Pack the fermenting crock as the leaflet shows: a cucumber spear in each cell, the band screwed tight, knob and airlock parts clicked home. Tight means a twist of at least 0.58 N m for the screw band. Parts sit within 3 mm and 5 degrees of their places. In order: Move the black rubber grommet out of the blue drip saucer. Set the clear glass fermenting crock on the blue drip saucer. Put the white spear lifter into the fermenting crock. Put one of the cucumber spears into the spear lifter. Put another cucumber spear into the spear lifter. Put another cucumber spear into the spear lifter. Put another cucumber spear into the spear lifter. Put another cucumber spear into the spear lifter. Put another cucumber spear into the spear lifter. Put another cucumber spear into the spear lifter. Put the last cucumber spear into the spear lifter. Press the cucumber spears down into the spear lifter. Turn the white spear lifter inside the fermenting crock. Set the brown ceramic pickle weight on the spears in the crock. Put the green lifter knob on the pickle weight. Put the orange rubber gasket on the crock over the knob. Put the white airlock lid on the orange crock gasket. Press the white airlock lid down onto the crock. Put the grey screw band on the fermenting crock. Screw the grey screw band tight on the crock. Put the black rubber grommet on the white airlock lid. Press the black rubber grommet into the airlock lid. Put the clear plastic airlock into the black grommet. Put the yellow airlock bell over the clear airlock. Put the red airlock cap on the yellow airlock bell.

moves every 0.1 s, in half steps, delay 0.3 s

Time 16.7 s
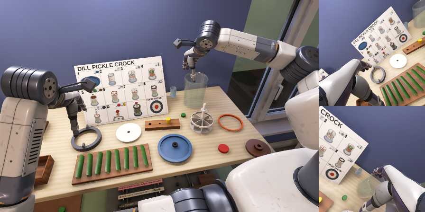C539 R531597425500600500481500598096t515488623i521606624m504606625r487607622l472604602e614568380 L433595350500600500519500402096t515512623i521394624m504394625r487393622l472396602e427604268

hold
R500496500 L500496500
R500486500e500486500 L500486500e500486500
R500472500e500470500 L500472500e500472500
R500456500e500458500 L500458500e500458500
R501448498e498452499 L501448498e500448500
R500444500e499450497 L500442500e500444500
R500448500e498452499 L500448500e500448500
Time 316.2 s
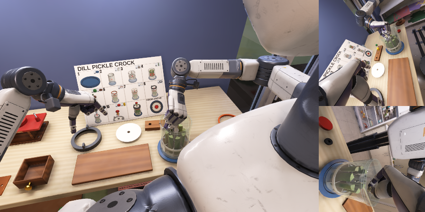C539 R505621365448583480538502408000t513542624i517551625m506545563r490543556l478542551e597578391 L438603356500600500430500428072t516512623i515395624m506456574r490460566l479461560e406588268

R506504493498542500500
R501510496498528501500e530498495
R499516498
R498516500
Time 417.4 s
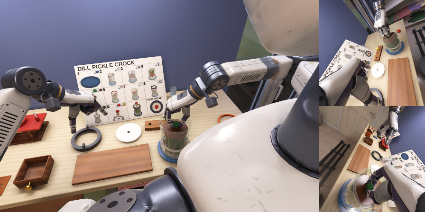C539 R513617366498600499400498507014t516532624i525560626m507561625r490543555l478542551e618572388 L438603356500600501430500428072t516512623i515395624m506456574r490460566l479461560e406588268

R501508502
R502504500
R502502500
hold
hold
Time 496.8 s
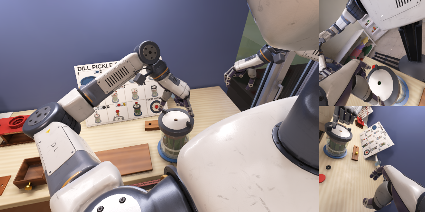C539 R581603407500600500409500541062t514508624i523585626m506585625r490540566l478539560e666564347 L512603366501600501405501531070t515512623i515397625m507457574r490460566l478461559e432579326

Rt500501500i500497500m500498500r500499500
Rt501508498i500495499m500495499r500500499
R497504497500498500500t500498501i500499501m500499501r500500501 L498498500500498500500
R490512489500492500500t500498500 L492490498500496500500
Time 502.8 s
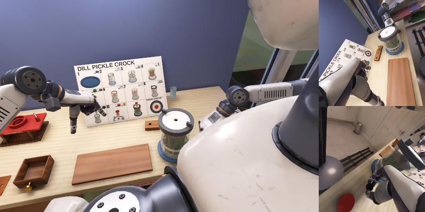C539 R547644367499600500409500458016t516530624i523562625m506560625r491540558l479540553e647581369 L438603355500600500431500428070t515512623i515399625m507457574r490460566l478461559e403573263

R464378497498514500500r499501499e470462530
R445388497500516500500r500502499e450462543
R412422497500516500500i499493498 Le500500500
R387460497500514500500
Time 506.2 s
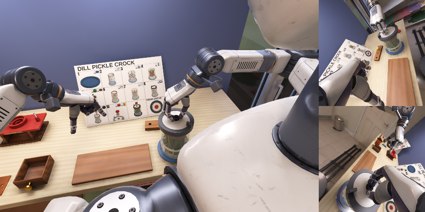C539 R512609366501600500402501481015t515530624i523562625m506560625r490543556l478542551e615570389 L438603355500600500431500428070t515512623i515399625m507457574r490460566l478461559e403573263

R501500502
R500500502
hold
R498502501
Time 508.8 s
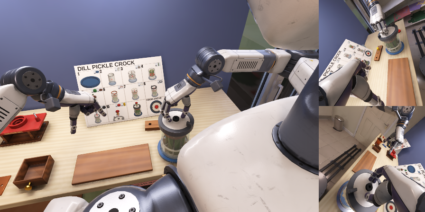C539 R512608366501600499402501481032t515525624i523572625m507572625r490540565l479539559e615569389 L438603355500600500431500428070t515512623i515399625m507457574r490460566l478461559e403573263

Rt499490502i501502500m500503501
Ri501501500r500500501l500500501
hold
R498500500
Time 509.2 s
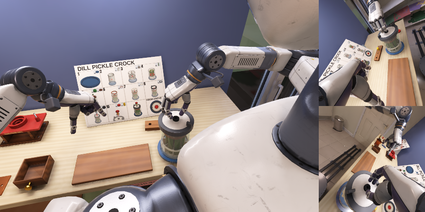C539 R512605366501600500402501481024t515529623i523568625m506568625r490540565l479539559e615568389 L438603355500600500431500428070t515512623i515399625m507457574r490460566l478461559e403573263

R488502497
R480504497
R475504494
R477504494
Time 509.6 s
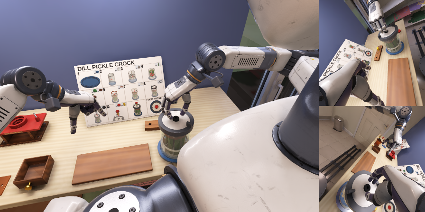C539 R512605366501600500402501481030t515524624i524569625m506570625r490540566l478539559e615568389 L438603355500600500431500428070t515512623i515399625m507457574r490460566l478461559e403573263

R484506496
R494508501
R500510500
R500512500
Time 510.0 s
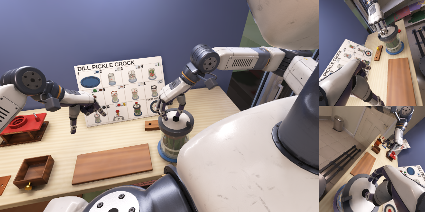C539 R507606365501600499402501481030t515524624i524569625m506570625r490540566l478539559e610568390 L438603355500600500431500428070t515512623i515399625m507457574r490460566l478461559e403573263

R500514500
R500516500
hold
Rt501500501
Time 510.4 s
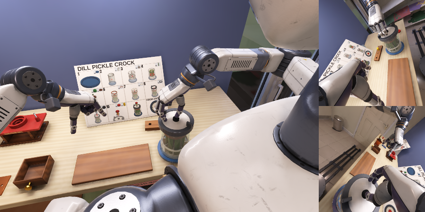C539 R507607365501600500402501481030t515524624i524569625m506570625r490540566l478539559e609569390 L438603355500600500431500428070t515512623i515399625m507457574r490460566l478461559e403572263

R500506502
R500496502
R500496500
hold
hold
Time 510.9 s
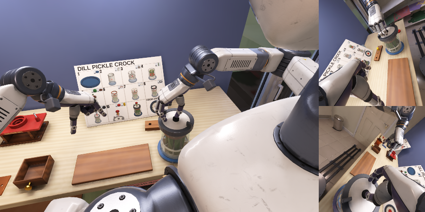C539 R507607365502600500402502481030t515525624i524569625m506570625r490540566l478539559e609569390 L438603355500600500431500428070t515512623i515399625m507457574r490460566l478461559e403573263

hold
R500498500
hold
hold
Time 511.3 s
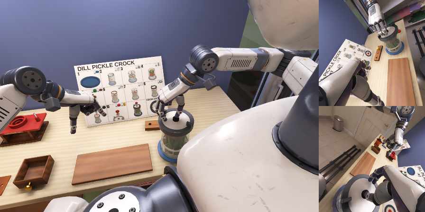C539 R507606365501600500402501481030t515524625i524569625m506570625r490540566l478539559e609569390 L438603355500600500431500428070t515512623i515399625m507457574r490460566l478461559e403573263

R500500502
hold
hold
R500500500
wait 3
R500498500
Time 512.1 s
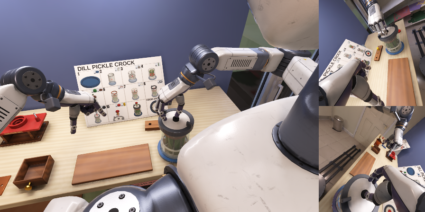C539 R507606365501600500402501481030t515524625i524569625m506570625r490540566l478539559e609569390 L438603355500600500431500428070t515512623i515399625m507457574r490460566l478461559e403573263

R500488500
R500474502500506500500e500478500 Le500502500
R500454516500522500500e504466501
R504444536500540500500e509460498
R509458574500552500500e520470495
R511482608500558500500e524482494
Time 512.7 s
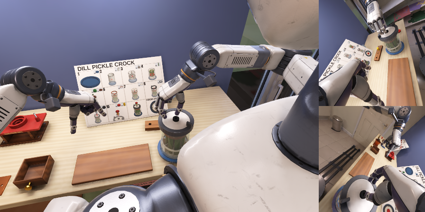C539 R507603366501600499401501484030t515524625i524569625m506570625r490540566l478539559e609567390 L438603355500600500431500428070t515512623i515399625m507457574r490460566l478461559e403573263

R514500627500560500500e524494494
R513500633500560500500e516492496
R513502633500562498500 Le500496500
R511502630502562499500
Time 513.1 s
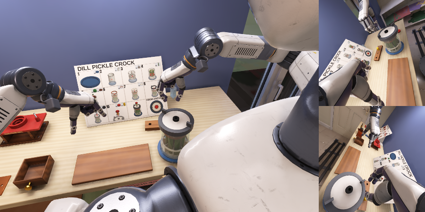C539 R509596381501600499402501519030t515524625i524569625m506570625r490540566l478539559e612561389 L438603355500600500431500428070t515512623i515399625m507457574r490460566l478461559e403573263

R512502628502560500500
R512506628502562500500
R512518628502564499500
R511532624502564499500
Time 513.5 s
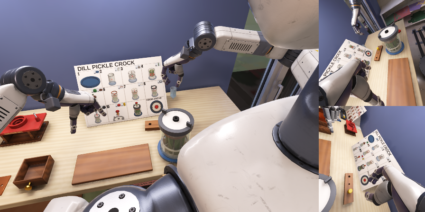C539 R511596407500600498418501557030t515524625i524569625m506570625r490540566l478539559e614559389 L438603355500600500431500428070t515512623i515399625m507457574r490460566l478461559e403573263

R509554613502564499500
R509572605502566499500e444522509
R508592595502564499500e438528509
R506598584502560499500
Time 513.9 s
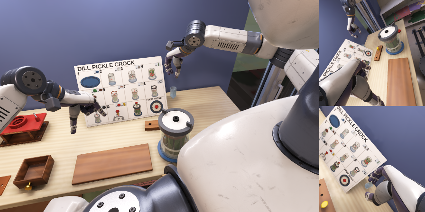C539 R514600432500600498450501586030t515524625i524569625m506570625r490540566l478539559e608560390 L438603355500600500431500428070t515512623i515399625m507457574r490460566l478461559e403573263

R505596571502554499500
R505584557502546499500
R502564533502528500500
R499546512502512500500
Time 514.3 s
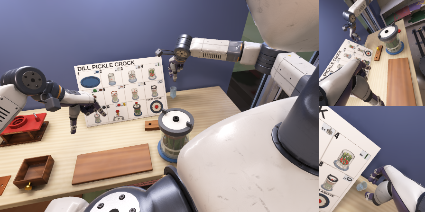C539 R515617451500600499490501600030t515524625i524569625m506570625r490540566l478539559e596566392 L438603355500600500431500428070t515512623i515399625m507457574r490460566l478461559e403573263

R500524502
hold
hold
hold
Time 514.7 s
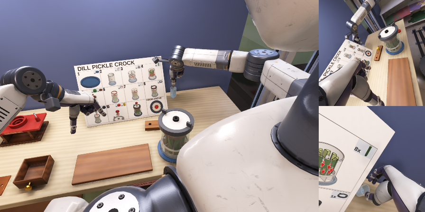C539 R516629457500600499508501600030t515524625i524569625m506570625r490540566l478539559e588572392 L438603355500600500431500428070t515512623i515399625m507457574r490460566l478461559e403573263

hold
hold
R500500498
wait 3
R500510500t500491499i500509500m500509500
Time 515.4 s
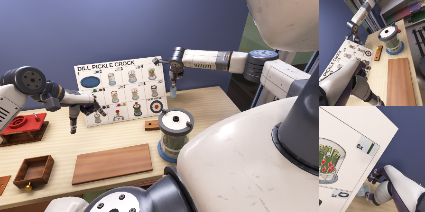C539 R516629457500600500507500600030t515524625i524569625m506570625r490540566l478539559e587573392 L438603355500600500431500428070t515512623i515399625m507457574r490460566l478461559e403573263

R500520500
R500534498
R500540500t500497500
R500540500e497512497
R500528500
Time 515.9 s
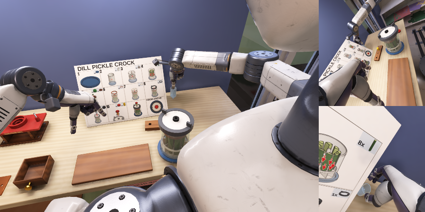C539 R516631457500600500507500600043t515518624i524575625m506576625r490540566l478539559e587574392 L438603355500600500431500428070t515512623i515399625m507457574r490460566l478461559e403573263

hold
R500506500
hold
hold
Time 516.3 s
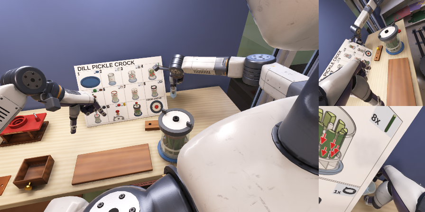C539 R516638457500600500507500600048t515515624i524578625m506578625r490540566l478539559e587577391 L438603356500600500431500428070t515512623i515399625m507457574r490460566l478461559e403573263

hold
Rt500506500i500495500m500495500
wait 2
Rt500504500i500496500m500496500
Rt500503500i500496500m500496500
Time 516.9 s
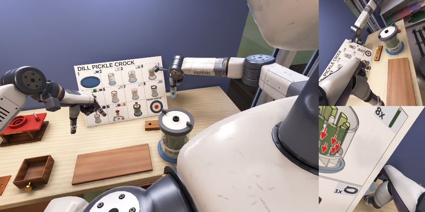C539 R516639457500600500507500600046t515516624i524577625m506578625r490540566l478539559e586577391 L438603355500600500431500428070t515512623i515399625m507457574r490460566l478461559e403573263

Rt500503500i500496500m500496500
Rt500504500i500496500m500496500
Rt500501500i500496500m500496500
Rt500499500i500499500m500501500
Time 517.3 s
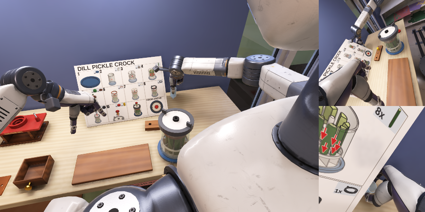C539 R516639457500600500507500600034t515522624i524571625m506571625r490540566l478539559e586577391 L438603355500600500431500428070t515512623i515399625m507457574r490460566l478461559e403573263

Rt500506499i499499500m500498499
Rt501514497i499496499m500496498r500500497l501500497
Rt501519495i499493498m500492497
Rr500500497
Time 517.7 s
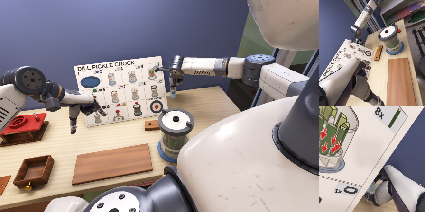C539 R516639457500600500507500600032t515522625i524568625m506569625r490540566l478539559e586577391 L438603355500600500431500428070t515512623i515399625m507457574r490460566l478461559e403573263

Rt501516496i499491498m500491498r500500497l501500498
Rl501500498
R500498498r500500497l500500498
R500486498m500491497r500500497l500500498
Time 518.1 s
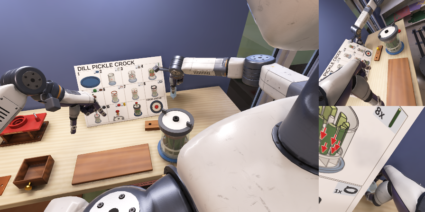C539 R516639457500600500507500600028t515525624i524568625m506569625r490540563l479539557e586577391 L438603355500600500431500428070t515512623i515399625m507457574r490460566l478461559e403573263

R500472492500496500500
R497454468500486500500r500501497l500501498
R496442441500474500500
R496428415500462500500
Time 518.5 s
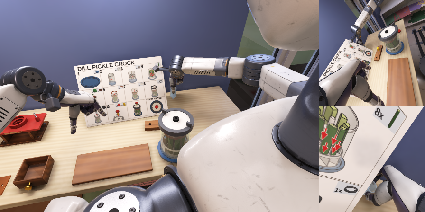C539 R516638456500600500507500600028t515525624i524568625m506569625r491540560l479539554e587577391 L438603355500600500431500428070t515512623i515399625m507457574r490460566l478461559e403573263

R497420396498454500500r499501499l500501499e570460499
R497412388498452500500e567454496
R495412387498450500500e559456494
R495414387498450500500t502516496r500502499l500501499e549460492
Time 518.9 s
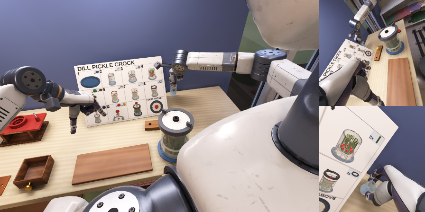C539 R515627446500600500492500600028t515525624i524568625m506569625r491541557l479540552e596572392 L438603355500600500431500428070t515512623i515399625m507457574r490460566l478461559e403573263

R495414387498448500500e539460491
R495412387498450500500e531460491
R493414385498450500500e525462492
R494418383498448500500e518464492
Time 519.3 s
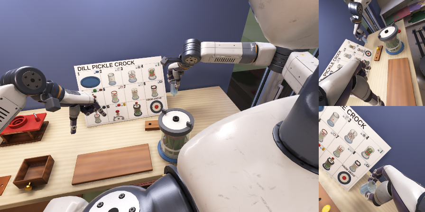C539 R515610425500600500460500591028t515525624i524568625m506569625r490542556l478541551e608564391 L438603355500600500431500428070t515512623i515399625m507457574r490460566l478461559e403573263

R493428377498446500500e516470494
R493448369498448500500e507474496
R494468365498448500500
R493484371498452500500
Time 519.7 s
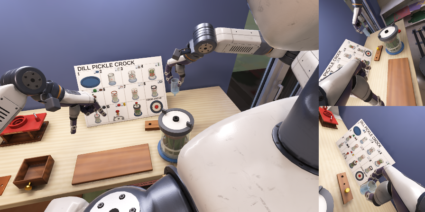C539 R513594402500600500431500573028t516525624i524568625m506569625r490543556l478542551e613556389 L438603355500600500431500428070t515512623i515399625m507457574r490460566l478461559e403573263

R493496385496458501500
R495512420496472501500
R497522460498486500500
R499518487
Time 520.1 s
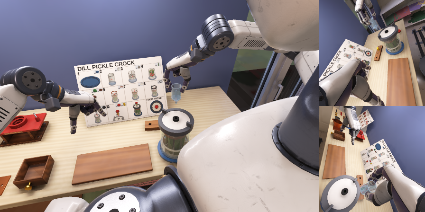C539 R513586377501600501411500545028t516525624i524568625m506569625r490543556l478542551e613552388 L438603355500600500431500428070t515512623i515399625m507457574r490460566l478461559e403573263

hold
hold
hold
R500510498500500502500
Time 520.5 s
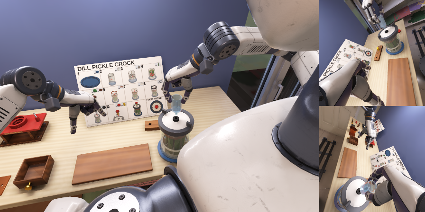C539 R512589366501600500406501533028t516525624i524568625m506569625r490543556l478542551e611554389 L438603355500600500431500428070t515512623i515399625m507457574r490460566l478461559e403573263

R502520499501500504500
R502518499501500504500
R502508500
R500502500
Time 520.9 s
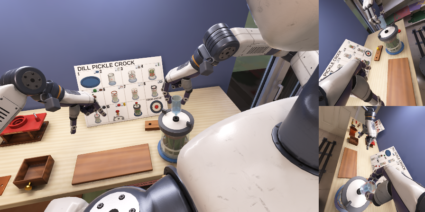C539 R512590366500600500406500533028t516525624i524568625m506569625r490543556l478542551e611554389 L438603355500600500431500428070t515512623i515399625m507457574r490460566l478461559e403573263

R500504500
R500506500
R500508500
hold
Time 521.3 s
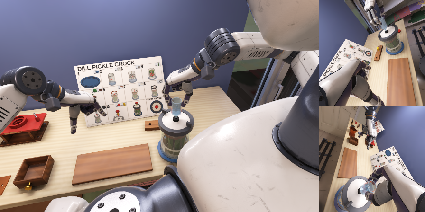C539 R512592366498600500406498533028t516525624i524568625m506569625r490543556l478542551e613556389 L438603355500600500431500428070t515512623i515399625m507457574r490460566l478461559e403573263

hold
hold
R500504500
R500506500
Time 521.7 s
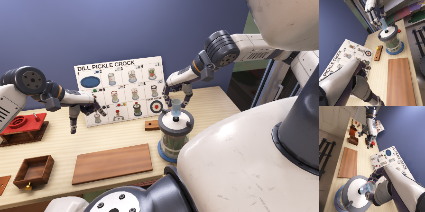C539 R512593366498600500406498533028t516525624i524568625m506569625r490543556l478542551e613557389 L438603355500600500431500428070t515512623i515399625m507457574r490460566l478461559e403573263

R502508500
R500508500
R500510500
R500508500
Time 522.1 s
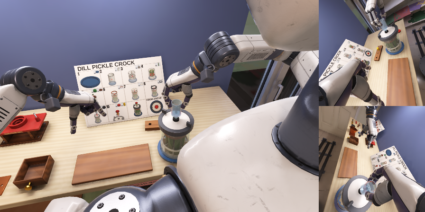C539 R512594366498600500406498533028t516525624i524568625m506569625r490543556l478542551e613557389 L438603355500600500431500428070t515512623i515399625m507457574r490460566l478461559e403573263

R500508500
R500508500
R500508500
R500508500
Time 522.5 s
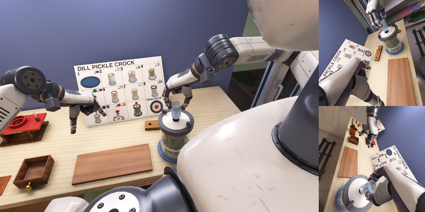C539 R512595366498600500406498533028t516525624i524568625m506569625r490543556l478542551e613558389 L438603355500600500431500428070t515512623i515399625m507457574r490460566l478461559e403573263

hold
hold
R500500502500500500500
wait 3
R500500500
hold
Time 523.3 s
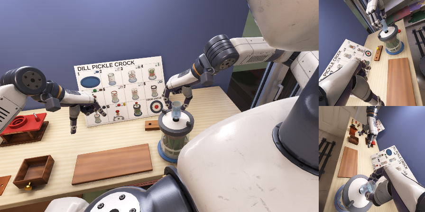C539 R512596366498600500406498533028t516525624i524568625m506568625r490543556l478542551e613559389 L438603355500600500431500428070t515512623i515399625m507457574r490460566l478461559e403573263

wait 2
Rt501511497i499494498m500494498
Rt500503500i500498500m500498500
Rt500499500i500501500m500501500
Rt500497500i500504500m500504500
Rt500495500i500507500m500506500
Rt500492500i499509500m500509500r500499502l500499501
Rt500494500i499506500m500506500r500498506l501498505
Rt500497500m500503500r500498504l500498504
Rr500498506l501499506
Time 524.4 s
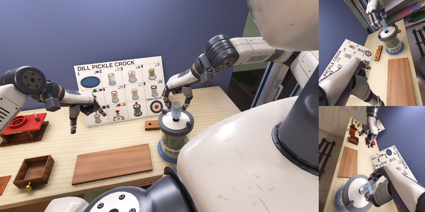C539 R512596366498600500406498533035t515521624i525571625m506572625r490543556l478542551e613559389 L438603355500600500431500428070t515512623i515399625m507457574r490460566l478461559e403573263

Rr500499505l500499504
Rr500499505l501499504
R500496500r500500502l500500502
R500490500r500500501
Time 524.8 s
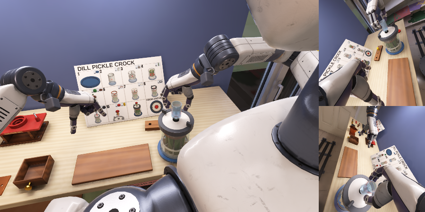C539 R512596366498600500406498533047t515516624i524577625m506578625r490540562l478540557e613559389 L438603355500600500431500428070t515512623i515399625m507457574r490460566l478461559e403573263

R500482500
R500476498
hold
hold
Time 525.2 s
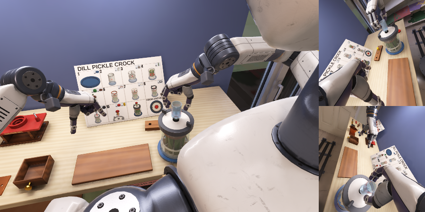C539 R512595366498600500406498533047t515516624i524577625m506578625r490540565l478539559e613558389 L438603355500600500431500428070t515512623i515399625m507457574r490460566l478461559e403573263

hold
R500500502
hold
R500500502
R500500502
